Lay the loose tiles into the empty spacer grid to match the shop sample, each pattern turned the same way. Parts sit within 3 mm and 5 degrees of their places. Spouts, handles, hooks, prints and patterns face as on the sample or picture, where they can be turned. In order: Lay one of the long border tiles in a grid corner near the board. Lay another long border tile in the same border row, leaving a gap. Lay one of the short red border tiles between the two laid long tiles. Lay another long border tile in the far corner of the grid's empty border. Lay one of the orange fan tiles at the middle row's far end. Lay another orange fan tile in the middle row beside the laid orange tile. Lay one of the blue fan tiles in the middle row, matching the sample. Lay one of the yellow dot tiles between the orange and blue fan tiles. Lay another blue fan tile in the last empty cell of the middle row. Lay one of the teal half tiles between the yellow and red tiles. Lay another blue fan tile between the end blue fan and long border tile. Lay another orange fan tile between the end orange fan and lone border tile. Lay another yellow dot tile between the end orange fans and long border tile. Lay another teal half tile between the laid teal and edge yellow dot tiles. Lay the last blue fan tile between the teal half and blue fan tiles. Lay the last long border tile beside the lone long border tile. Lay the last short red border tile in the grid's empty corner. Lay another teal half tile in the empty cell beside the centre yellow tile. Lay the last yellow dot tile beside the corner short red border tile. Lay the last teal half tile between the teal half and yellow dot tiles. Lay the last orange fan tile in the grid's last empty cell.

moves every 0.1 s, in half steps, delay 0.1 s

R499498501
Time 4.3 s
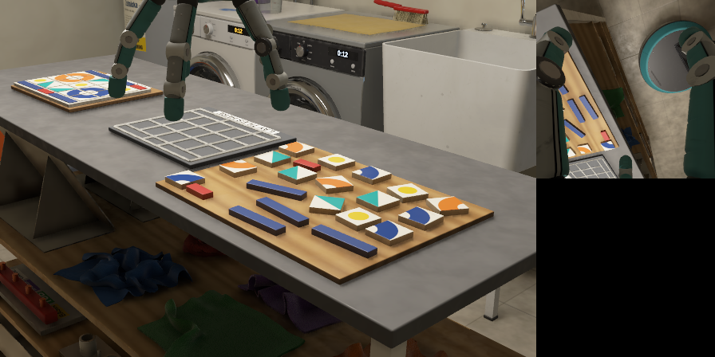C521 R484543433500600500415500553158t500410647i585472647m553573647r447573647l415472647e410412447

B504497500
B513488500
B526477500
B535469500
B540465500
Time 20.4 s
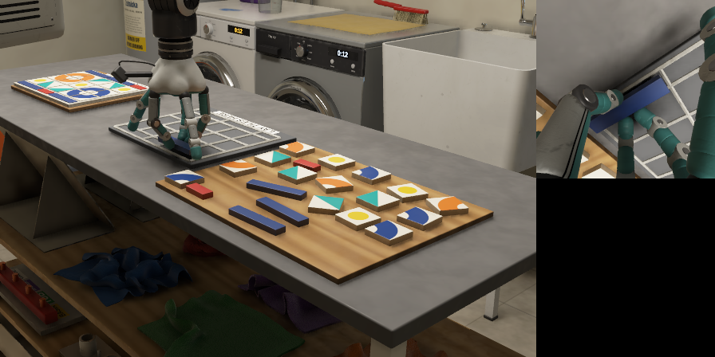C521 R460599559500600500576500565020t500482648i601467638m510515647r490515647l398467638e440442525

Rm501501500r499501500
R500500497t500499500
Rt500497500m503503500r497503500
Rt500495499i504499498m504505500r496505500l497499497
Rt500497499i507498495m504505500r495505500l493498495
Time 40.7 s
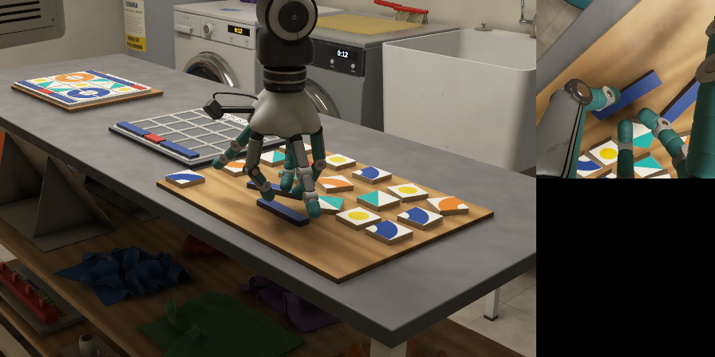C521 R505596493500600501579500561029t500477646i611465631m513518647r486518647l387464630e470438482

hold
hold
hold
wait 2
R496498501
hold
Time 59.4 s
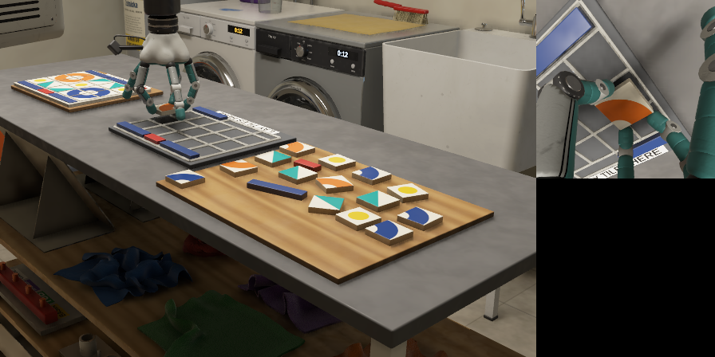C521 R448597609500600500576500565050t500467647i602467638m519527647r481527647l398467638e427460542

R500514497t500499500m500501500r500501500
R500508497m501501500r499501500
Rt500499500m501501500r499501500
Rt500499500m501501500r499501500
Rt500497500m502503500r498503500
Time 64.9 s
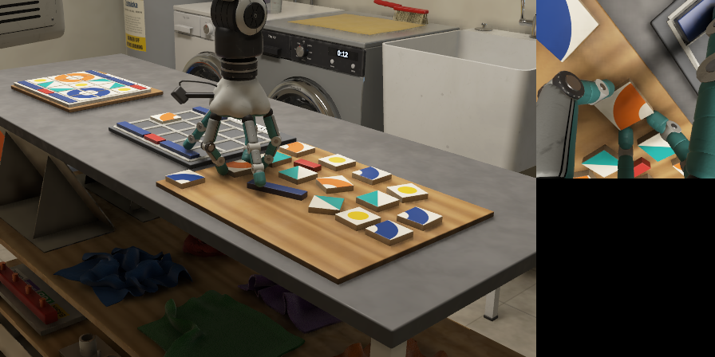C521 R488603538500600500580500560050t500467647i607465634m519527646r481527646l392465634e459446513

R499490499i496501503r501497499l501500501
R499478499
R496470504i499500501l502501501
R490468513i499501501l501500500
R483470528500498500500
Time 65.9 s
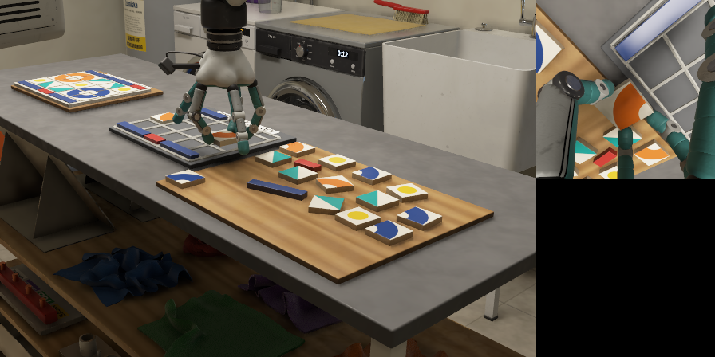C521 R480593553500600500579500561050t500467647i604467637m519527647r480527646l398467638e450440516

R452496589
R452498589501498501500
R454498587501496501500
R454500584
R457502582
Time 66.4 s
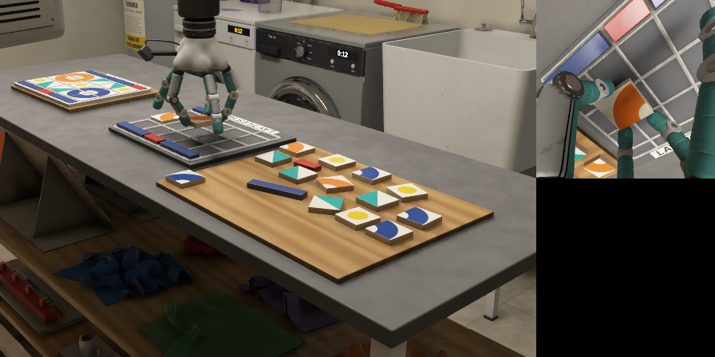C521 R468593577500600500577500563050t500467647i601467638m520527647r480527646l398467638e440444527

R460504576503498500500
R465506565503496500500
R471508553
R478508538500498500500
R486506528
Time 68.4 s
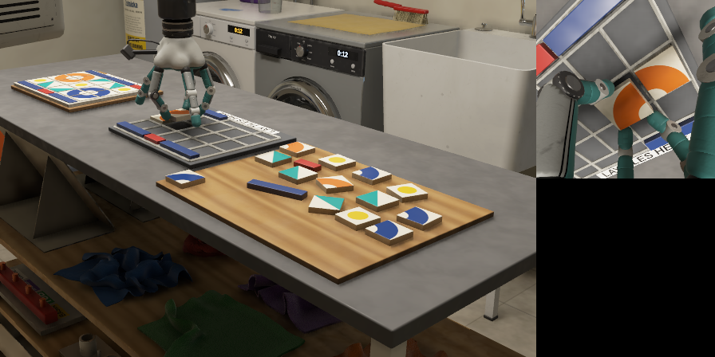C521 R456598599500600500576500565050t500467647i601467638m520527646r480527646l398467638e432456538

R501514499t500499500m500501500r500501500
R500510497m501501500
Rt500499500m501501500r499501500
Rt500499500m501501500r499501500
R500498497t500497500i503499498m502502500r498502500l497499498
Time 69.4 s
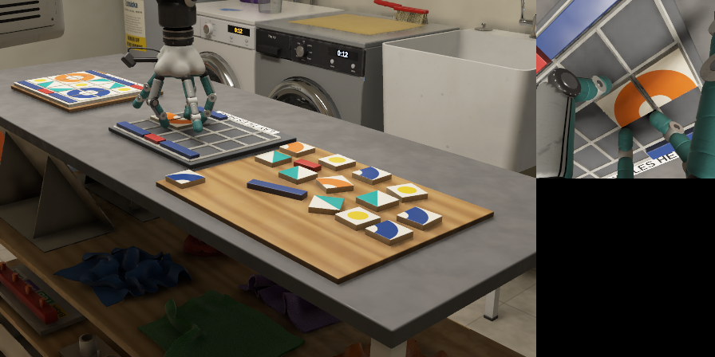C521 R456600599500600500576500565058t500463647i611464631m522530647r478530647l389464631e432458539

R510470487i502499498l498499498
R521476473500498500500l498499498
R537482458
R550484442l498500498
R563486427
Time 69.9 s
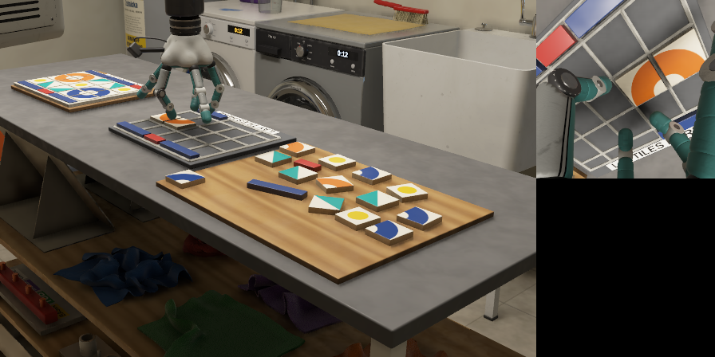C521 R462594593500600500575499566058t500463647i613463629m522530647r478530647l389463630e434452535

R572490416
R574492413500498500500
R574494413
R576498414
R577500413
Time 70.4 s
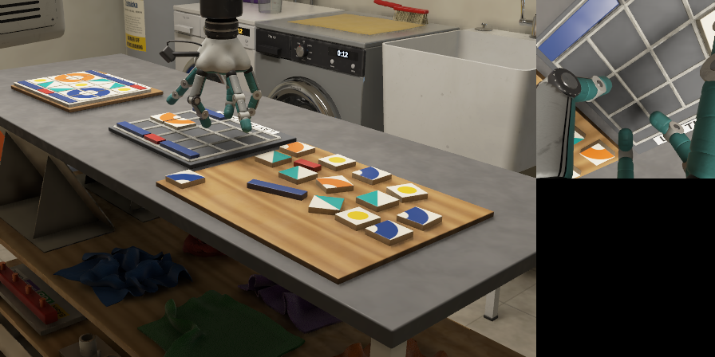C521 R481593571500600501575499566058t500463647i613463629m522530647r478530647l387464629e445446525

R576498412
R574498413500498500500
R574498413
R574500413
R573500414499500499500
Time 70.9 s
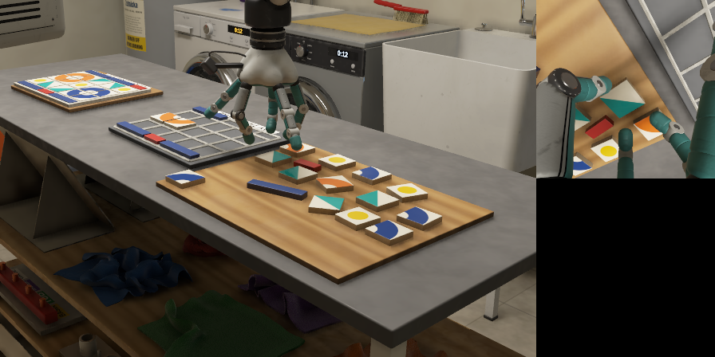C521 R501593549500600501574500567058t500463647i613463629m522530647r478530647l387464629e458444513

R573498414
R573498414499498499500
R576498414
R574498413
R573498414
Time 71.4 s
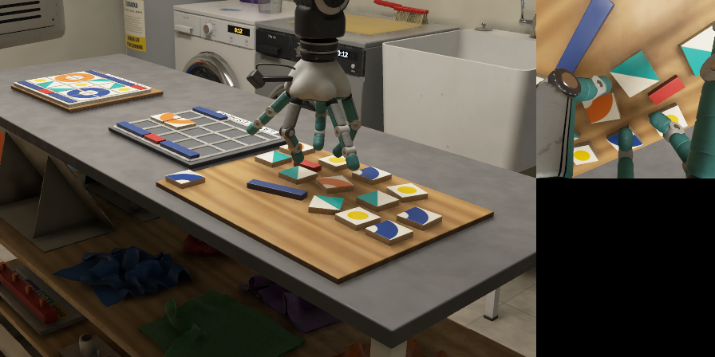C521 R521593526500600501573500568058t500463647i613463629m522530647r478530647l387464629e468446500

R573500414
R573502414500498500500
R573502414
R572504416
R567506423499500499500
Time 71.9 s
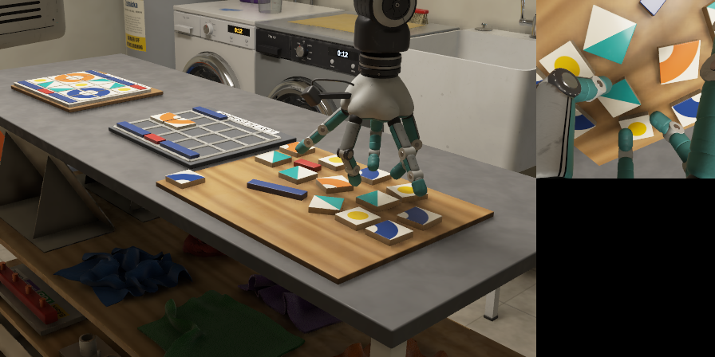C521 R541593503499600501573500569058t500463647i613463629m522530647r478530647l387464629e478452486

R559508431
R544508445
R533506459499498499500
R520502475
R507502487
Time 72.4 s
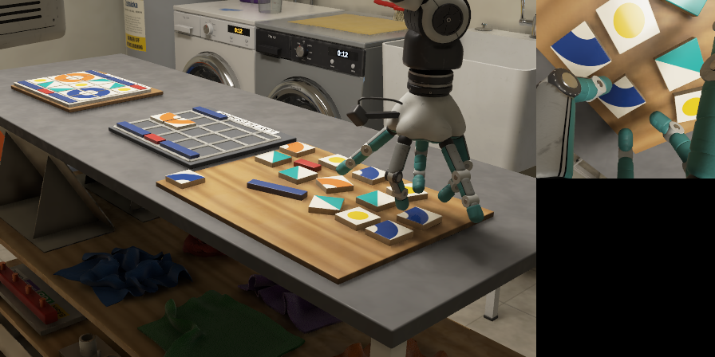C521 R555596488500600500572500569058t500463647i613463629m521530647r478530647l387464629e484460477

R501500496
hold
hold
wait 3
R494496503
hold
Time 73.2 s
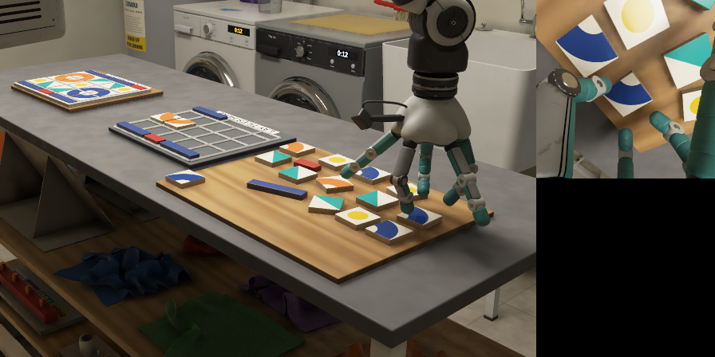C521 R556596487500600500572500569058t500463647i613463629m521530647r478530647l387464629e484461476

hold
hold
R497512500
R499528501
R497530503
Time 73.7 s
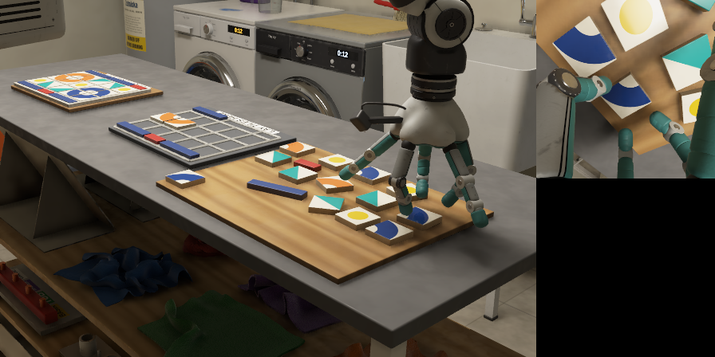C521 R555598488500600500572500569058t500463647i613463629m521530647r478530647l387464629e484462476

R499522501t500503500m499498500r501499500
R497512500t500506500m497496500r503496500
R497504497m497496500
R497500497t500506500m497496500r503496500
Rt500502499m499499499r501499499
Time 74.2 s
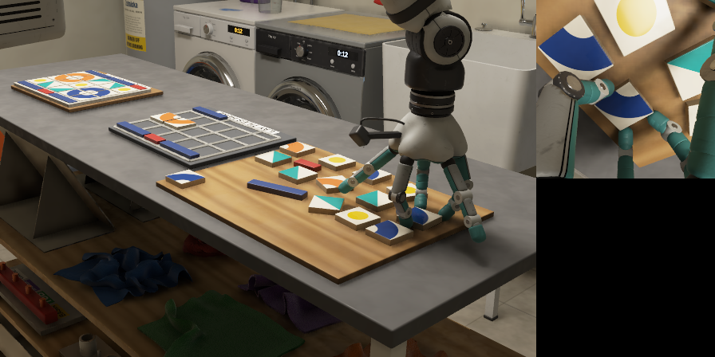C521 R555602488500600500572500569051t500467647i613463629m520528647r480528647l387464629e486466476

Rt500504498i498501502m498497499r502497499l503501503
Ri496502504l506502505
R497500500i495502504r501497499
R497500500i496501504l506502505
Rl505501504
R497496500i495501504l505501504
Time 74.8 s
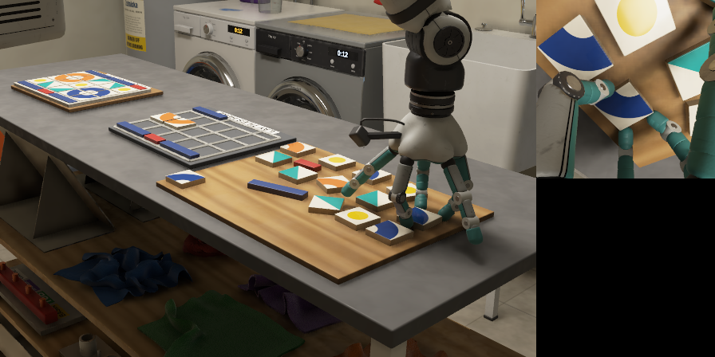C521 R555603488500600500572500569050t500467647i608465633m519527647r480527647l393466634e486466476

R497486500i497501503m499498499
R496474501
R490468507500494500500
R483470514500488500500i501500499m499497499
R476472524500480500500
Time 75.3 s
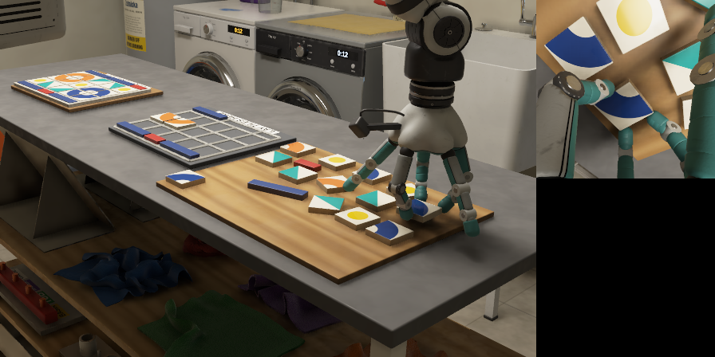C521 R555599489500600500571500570050t500467647i604466637m519527647r480527646l398467638e484463477

R464476535500476500500
R456480546500472500500
R446484556500468500500
R437488564500468500500
R433492571500468500500
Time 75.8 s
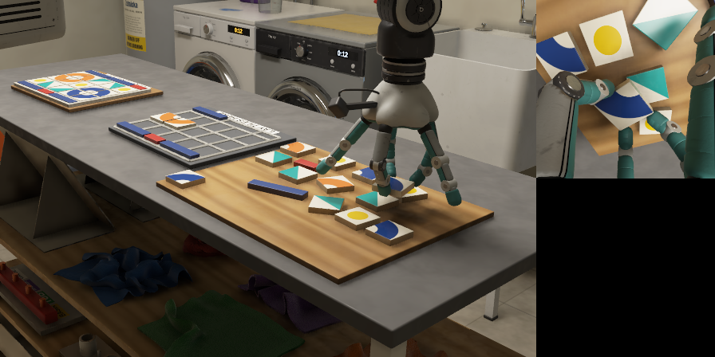C521 R545593499500600500553500585050t500467647i603466638m519527646r480527646l398467638e480454483

R430496574501468501500
R429498576501468501500
R430496574500468500500
R429496573500468500500
R430496574503468500500
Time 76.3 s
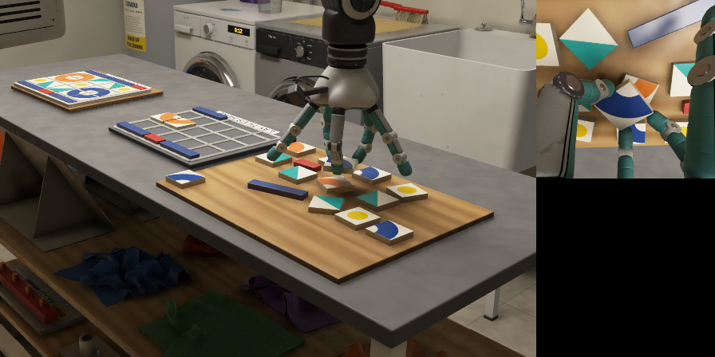C521 R527593519500600500525500597050t500467647i603466638m519527646r480527646l398467638e472448494

R430498574501468501500
R430498574500468500500
R430498574500468500500
R430498574501468501500
R430498574501468501500
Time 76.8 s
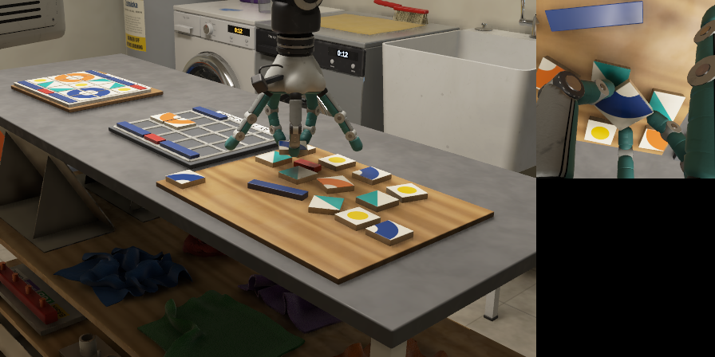C521 R509593539500600500496500600050t500467647i603466638m519527646r480527646l398467638e463445506

R430498574500468500500
R430498574501468499500
R430500574503468500500
R433500571501468501500
R436502569500468500500
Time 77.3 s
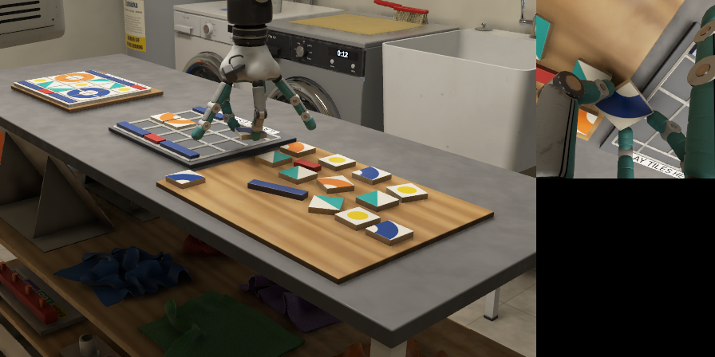C521 R490593560500600500467500594050t500467647i603466638m519527646r480527646l398467638e452444518

R440506562500470500500
R449508553501472501500
R459508543501474501500
R470508532501478501500
R479506521500484500500
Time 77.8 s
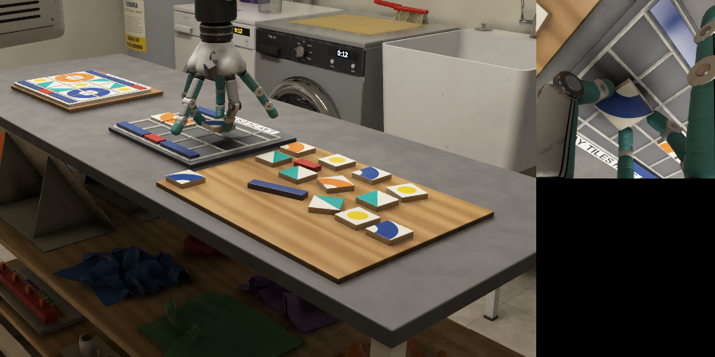C521 R476595576500600500442500582050t500467647i603466638m519527646r480527646l398467638e444448527

R487504513500490500500
R493502507
R497500500503498500500
R500498497
hold
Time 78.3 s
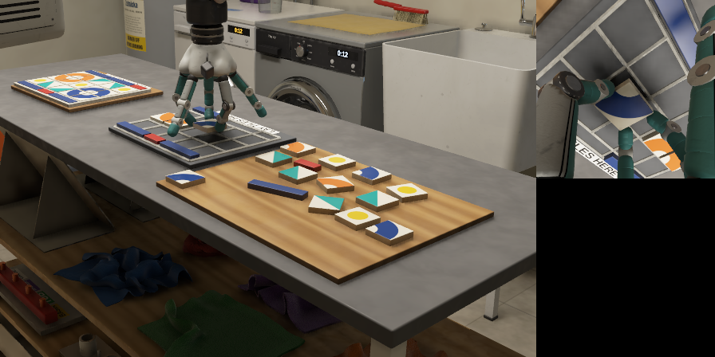C521 R472596580500600500435500576050t500467647i603466638m519527646r480527646l398467638e442449529

hold
hold
hold
R503498494
hold
hold
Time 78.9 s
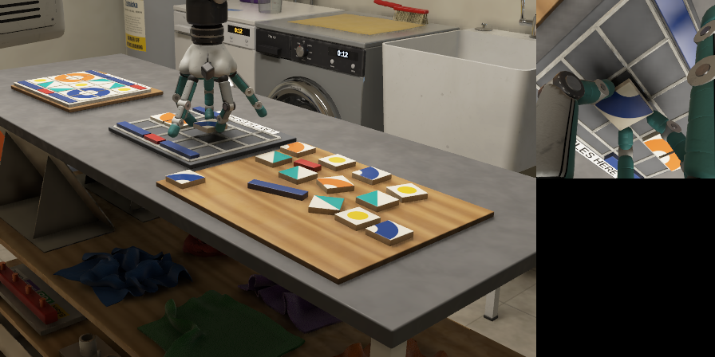C521 R472596579500600501435499576050t500467647i603466638m519527646r480527646l398467638e442449529

R503498497
hold
hold
R500504497
R501514499i504499497m500497499
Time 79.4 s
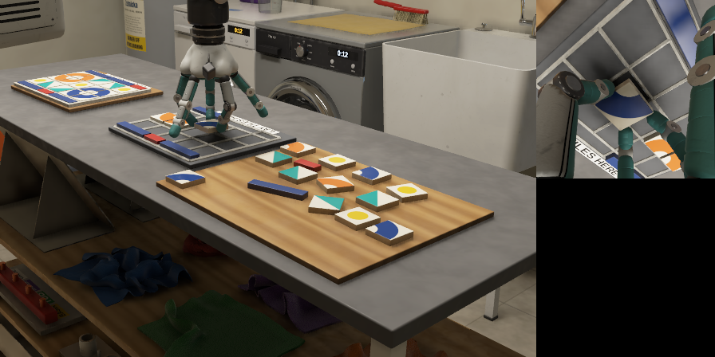C521 R473596579500600501435499576050t500467647i603466638m519527646r480527646l398467638e443449529

R501518499t500502500i502499499m500498500r500499500
R501518499t500499500i499500500m500501500r499500500
R501512499500500500500i499500501m500501500
R500506497i498501502r499501500
Rt500499500i500500501m501501500
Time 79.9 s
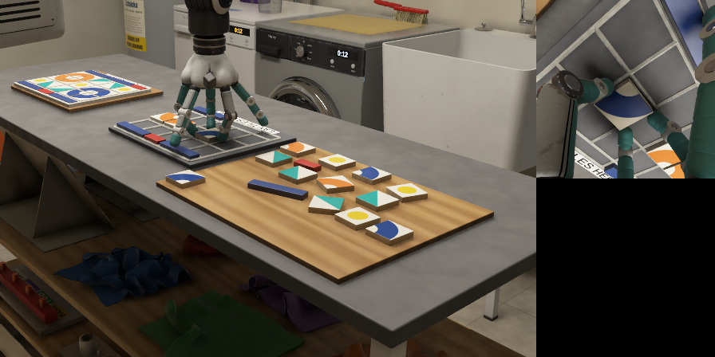C521 R473601579500600501435500576052t500466647i604466637m520528647r480527647l398467638e444453531

Rt500498500m502502500r499502500
Rr498503500
Rt500498500i500500501r498504500
Ri505498496r499501500l495499496
R501490499i507498494l492498494
R500476497l492498494
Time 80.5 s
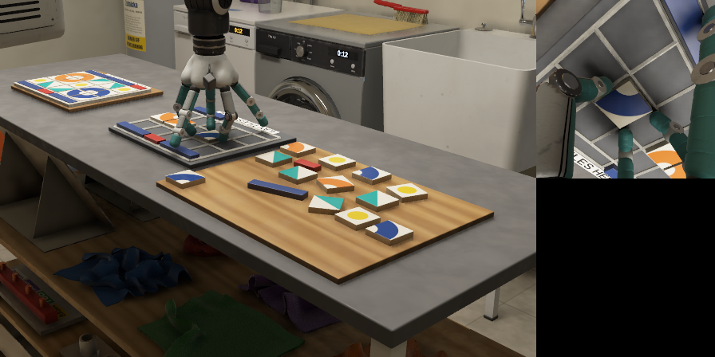C521 R473601579500600501435500576058t500464647i604466637m521530647r478531646l397467638e444453531

R506470492500502500500i507498494l494498495
R517474483500504500500i507498494l497499497
R533480471500504500500i507498494l498499498
R548484458500506500500l498499498
R564486445500508500500l497499497
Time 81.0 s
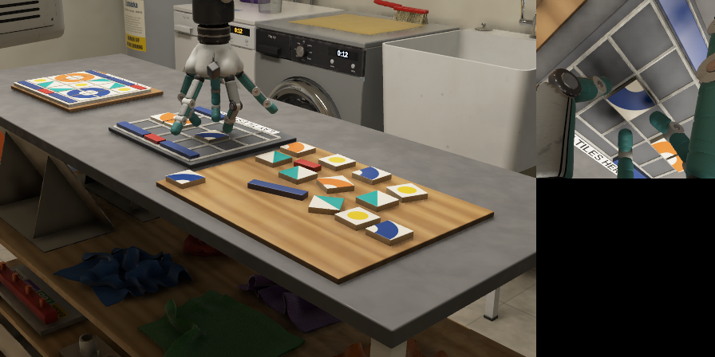C521 R476595576500600501437500578058t500463647i611464631m522530647r478530646l390464632e444448527

R574488436500508500500l498499498
R578490431500508500500
R581494431500508500500
R583496430500508500500
R583498430499508499500
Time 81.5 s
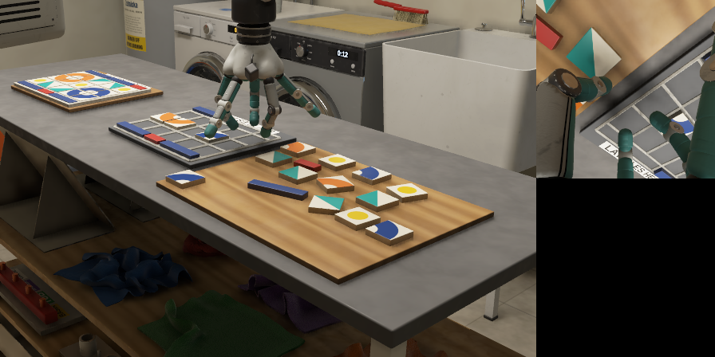C521 R496593561500600501443499582058t500463647i613464629m522530647r478530646l387463629e455447518

R581498431499508499500
R580498433500508500500
R580500430500508500500
R581498431499508499500
R581500431499508499500
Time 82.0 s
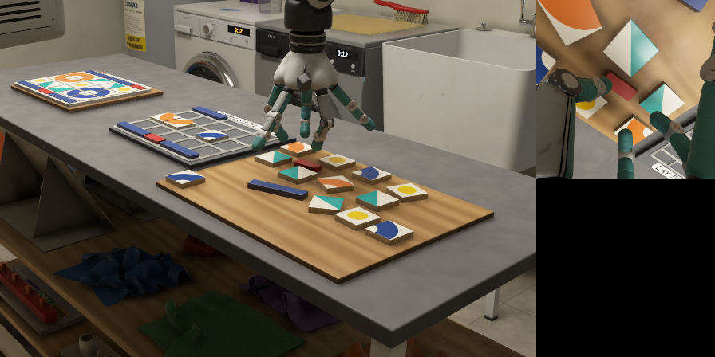C521 R518593543500600501449499586058t500463647i613464629m522530647r478530646l387463629e466449507

R580500433500506500500
R578502431500506500500
R580504433499508499500
R577506436500508497500
R570506440500508497500
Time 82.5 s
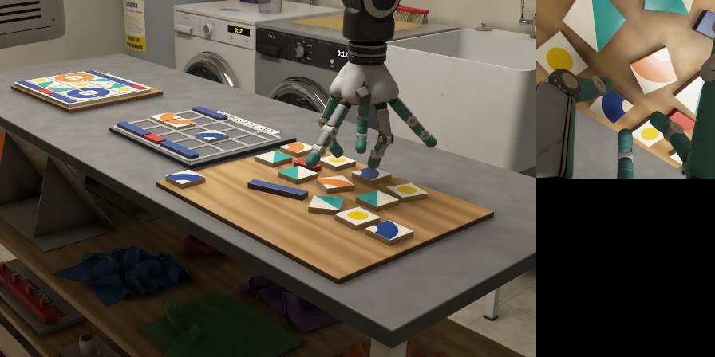C521 R540594525499600500455499589058t500463647i613464629m522530647r478530646l387463629e476456496

R556506451500508500500
R541506462500506500500
R527506476499504499500
R514504486
hold
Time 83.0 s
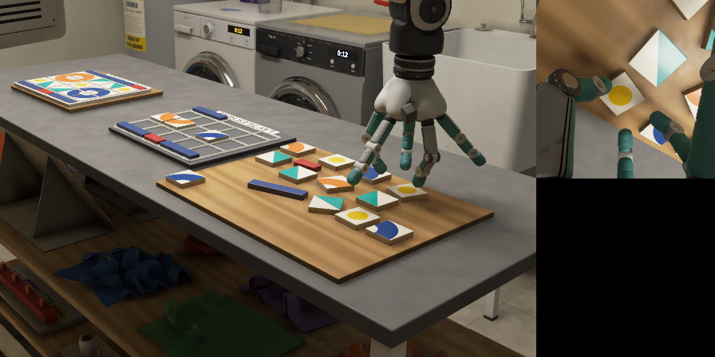C521 R554596513500600500460499592058t500463647i613464629m522530647r478530646l387463629e482464489

R499498499
hold
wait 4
R493496501
hold
hold
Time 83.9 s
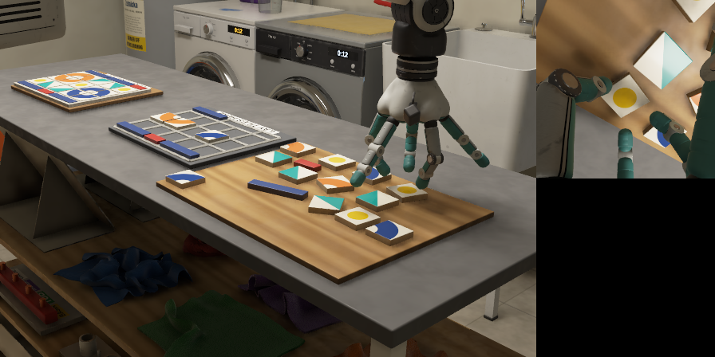C521 R554596512500600500460500592058t500463647i613464629m522530647r478530646l387463629e482465489

hold
R499514501
R499530501
R499532501
R499522501501502499500t500503500m499498500r501499500
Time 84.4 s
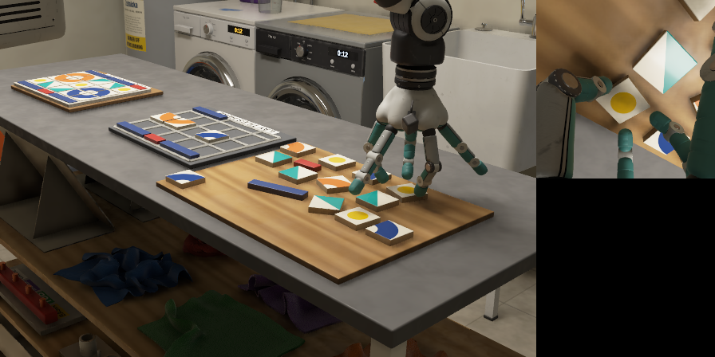C521 R554600513500600500460500592058t500463647i613464629m522530647r478530646l387463629e483467489

R497512500t500506500m497496500r503497500
R499504499500500500500m497496500
Rt500506500m497496500r503496500
Rt500502500m500499500r500499500
Rt500505498i499500501m498497499r501498499l501501501
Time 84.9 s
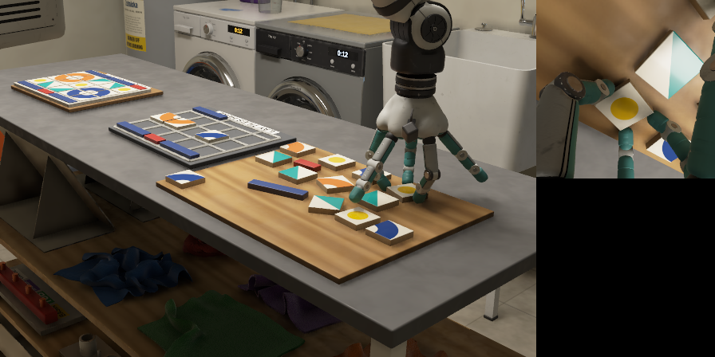C521 R555602513500600500461500592051t500468648i613464629m520528647r480528647l387463629e484470490

Ri497501503l503501503
R496500499t500504498i495501504l504501504
R496490499i495501504l504501504
R494478500
R491468506501504499500i496502503m499496499l503501502
R483466511500510500500i495502504
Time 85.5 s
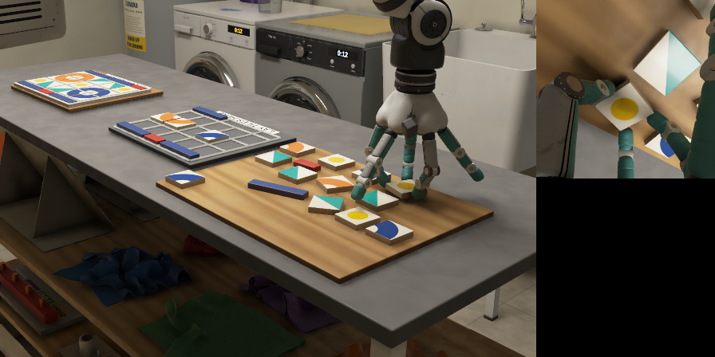C521 R554600513500600500461500592051t500468647i607465634m519528647r480528646l393465634e483468489

R472470520500516500500
R462474529500522500500
R450480541500526500500
R439484549500528500500
R429488559500530500500
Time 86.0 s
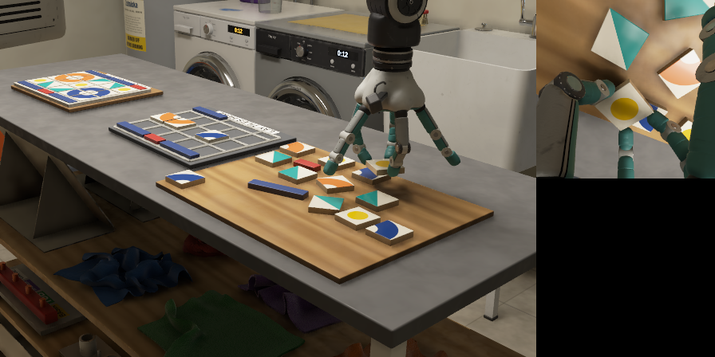C521 R545594521500600500479500598051t500468647i603467638m520527647r480528646l398467638e479459493

R422490566500530500500
R417494567501528501500
R417496567501528501500
R417498567501528501500
R417498567499530501500
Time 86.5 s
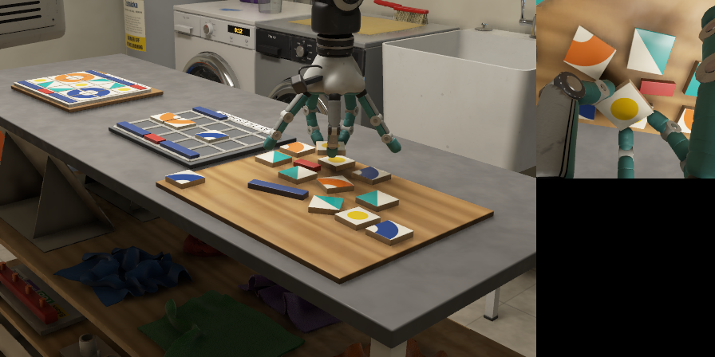C521 R524593539500600501506499600051t500468647i602467638m520527647r480528646l398467638e470451503

R417498567500530500500
R416498569501528501500
R417498567501528501500
R419496569501530501500
R417498567500530500500
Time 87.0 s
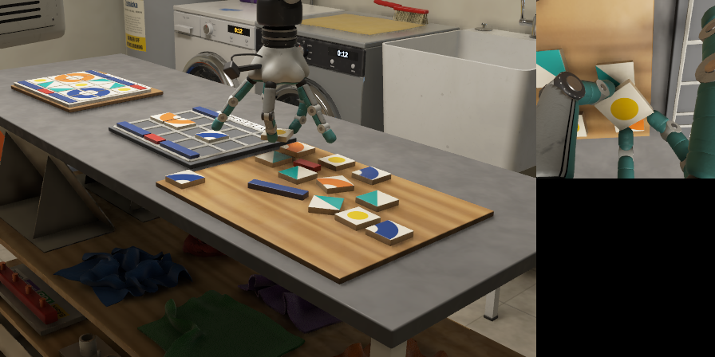C521 R502593557500600500532500595051t500468647i602467638m520527647r480528646l398467638e459448514

R417498567500528500500
R417500567501528501500
R420500567501530501500
R423502562501530501500
R429504559501528501500
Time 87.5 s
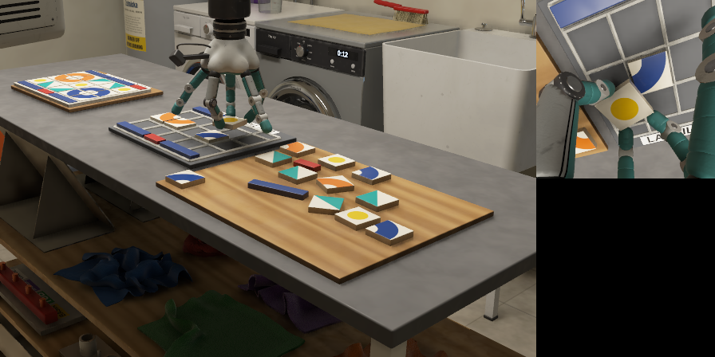C521 R481593576500600500557500582051t500468647i602467638m520527647r480528646l398467638e447448525

R437506550501528501500
R449508542500526500500
R460508531500520500500
R472508522501514501500
R484504513501510501500
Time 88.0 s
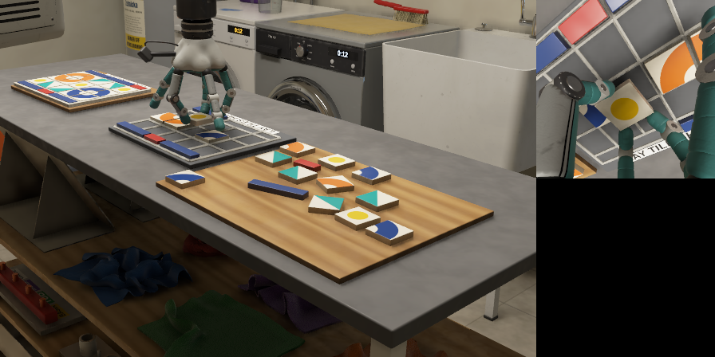C521 R466595588500600500574500568051t500468647i602467638m520527647r480528646l398467638e438451532

R491502506501506501500
hold
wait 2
Ri499500500m497497498r501497499
hold
R504500496
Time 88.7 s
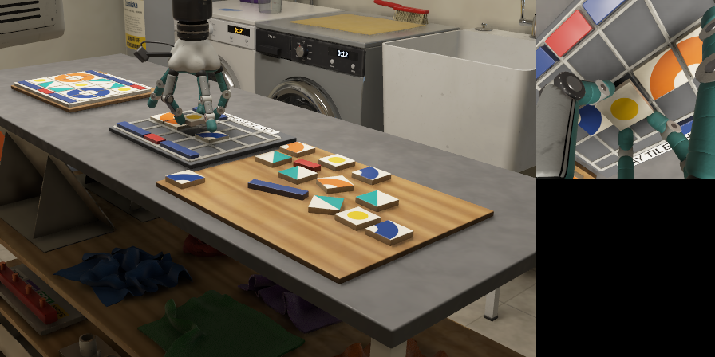C521 R464596589500600500576500565051t500468647i602467638m520527647r480528646l398467638e437452534

hold
R503498494m499496499
hold
hold
R499508499
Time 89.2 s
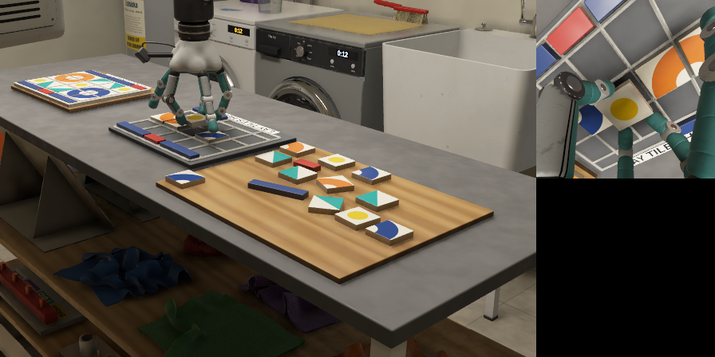C521 R465596589500600500576500565050t500468647i601467638m519527646r480528646l398467638e438452533

R500516500t500503499m500497499r501498499l496499497
R500520500t500501500m500499500r500499500l499500499
R501514499t500499500m500501500r500501500l499500500
R500508497m500501500r499501500
R500502497t500499500m501501500r499501500
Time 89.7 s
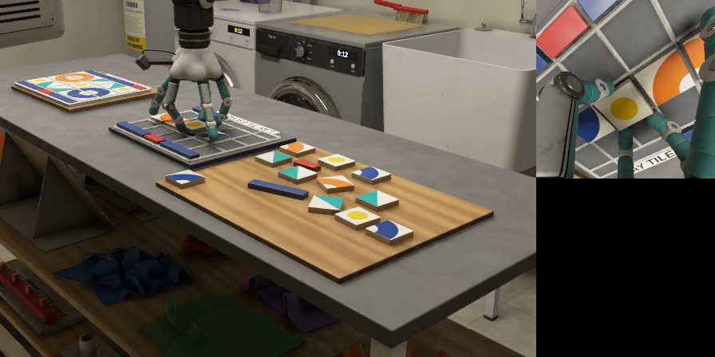C521 R465600589500600500576500565051t500467647i601467638m519528646r480528646l399467639e438455535

R500500497m501501500r499501500
Rt500496500i505498497m502502500r498502500l495498496
Ri507498495l494498495
Rl494498495
R500496497i505498496m501500500r500500501l495498495
